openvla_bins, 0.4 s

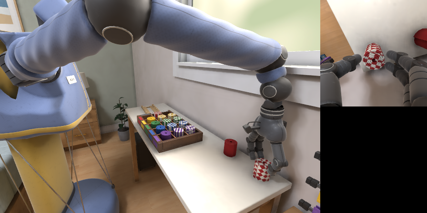R 367 196 540, 10 94 33, -1 -33 94, 56, tips 0 -40 177, 15 39 178, -15 39 178. Base. Camera 434, -3 -95 -31

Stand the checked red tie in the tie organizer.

128 128 128 128 128 128 70 128 134 128 128 121 128 128 122 128 128 128 128
